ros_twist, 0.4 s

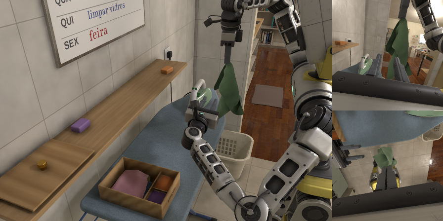R 351 -71 1298, 0 -7 -100, 3 -100 7, 2. L 391 28 1164, -7 -98 17, -100 6 -7, 30. Base. Camera 236 941 1653, 30 -81 -50, -94 -33 -2

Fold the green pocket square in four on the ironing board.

right_twist: {linear: {x: 0.000, y: 0.000, z: 0.000}, angular: {x: 0.00, y: 0.00, z: 0.00}}
right_gripper: {position: 0.003}
left_twist: {linear: {x: 0.002, y: -0.019, z: 0.001}, angular: {x: -0.02, y: -0.01, z: 0.00}}
left_gripper: {position: 0.026}
cmd_vel: {linear: {x: 0.000, y: 0.000}, angular: {z: 0.000}}
